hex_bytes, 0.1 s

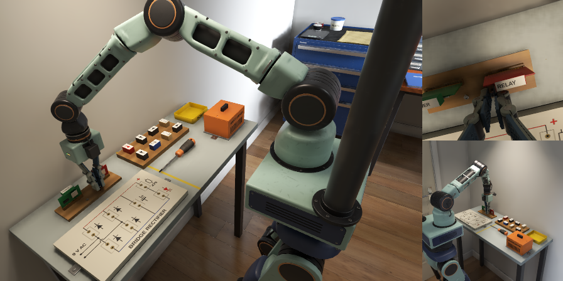R -390 611 629, -1 100 0, 52 0 85, 8. Base. Camera 655, -2 59 81, 100 4 0

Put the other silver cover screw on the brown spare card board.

7FD809830800800800F5D800800800
